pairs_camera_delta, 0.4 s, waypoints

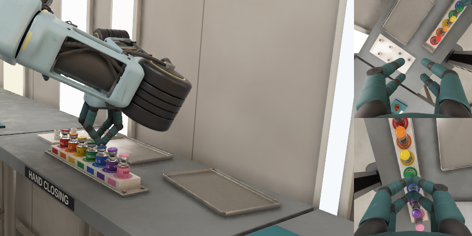R -182 42 1027, -18 91 38, 86 -3 50, 0, tips 19 -8 130, 19 6 131, -19 7 130, -19 -6 130. L -342 -125 1248, 18 98 10, -26 15 -95, 31, tips 19 24 131, 19 -24 131, -19 -24 131, -19 24 131. Base. Camera 332, 7 -98 -18

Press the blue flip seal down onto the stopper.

R: position x=+25 y=-5 z=-30 rotation rx=+0.2 ry=+0.0 rz=+0.3 thumb thumb_x=+0 thumb_y=+1 thumb_z=+0 index index_x=+0 index_y=-3 index_z=-1 middle middle_x=+0 middle_y=-3 middle_z=-1 ring ring_x=+0 ring_y=+3 ring_z=-1 | L: position x=+1 y=+0 z=+0 grip=-1 thumb thumb_x=+0 thumb_y=+0 thumb_z=+0 index index_x=+0 index_y=+0 index_z=+0 middle middle_x=+0 middle_y=+0 middle_z=+0 ring ring_x=+0 ring_y=+0 ring_z=+0 | base forward=+0 left=+0 turn_left=+0.0
